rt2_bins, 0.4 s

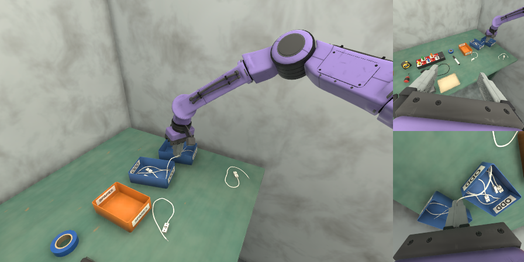R 480 -662 84, 14 -13 -98, 90 43 7, 0. L 488 5 403, 40 -75 -52, -92 -36 -19, 94. Camera 516 -58 540, -16 -85 -51, -98 18 0

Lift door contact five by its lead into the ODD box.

0 154 122 131 103 122 177 255 128 128 128 128 128 128 0
